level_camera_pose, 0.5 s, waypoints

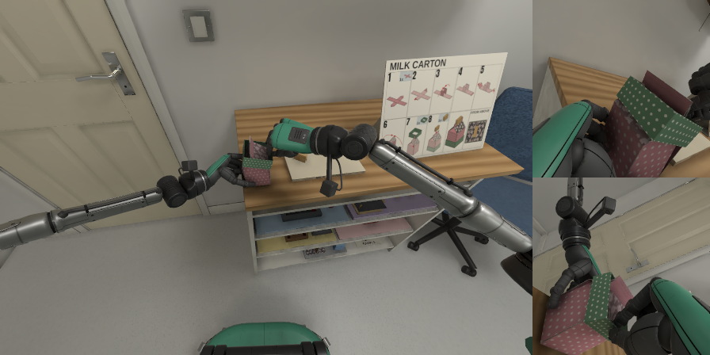R 18 340 398, -31 79 54, -90 -43 12, 0, tips 17 41 124, 19 51 126, 6 45 62, -10 43 56, -22 42 51. L -40 420 397, 91 40 5, -2 16 -99, 45, tips 15 -7 124, 15 -91 126, 7 -43 70, -10 -41 62, -21 -40 56. Base. Head -2 41. Camera 449, 0 74 67, 100 0 0
R504585349469579554410457512000t500500500i500500500m500500500r500500500l500500500 L490605349591540505498516401045t500500500i500500500m500500500r500500500l500500500 B500500500 E500500

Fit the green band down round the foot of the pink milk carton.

R504584350473580554409461512000t504514495i500486494m500499501 L490605349591540505498516401044t499500500m500500501 E499500
